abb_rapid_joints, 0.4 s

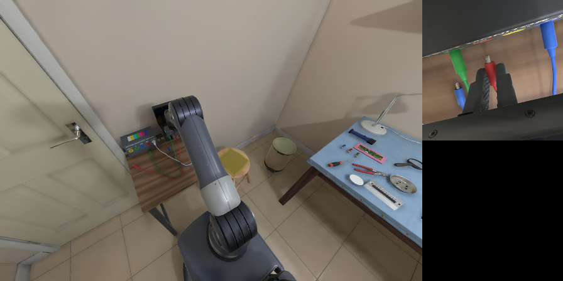R joints 5 62 58 2 45 -6, 703 -51 60, 27 0 -96, 0 -100 0, 12. Torso joints 518. Base. Camera 9 110 743, 57 -37 -73, -54 -84 0
MoveAbsJ [5.0,62.3,57.5,1.6,44.8,-6.2], vmax, fine, tool0;
g_MoveTo 11.6;
Set_torso [518.1];
Set_base [0.0,0.0,0.0];

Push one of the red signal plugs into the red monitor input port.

MoveAbsJ [4.8,63.6,54.7,1.3,46.2,-5.3], vmax, fine, tool0;
g_MoveTo 0.0;
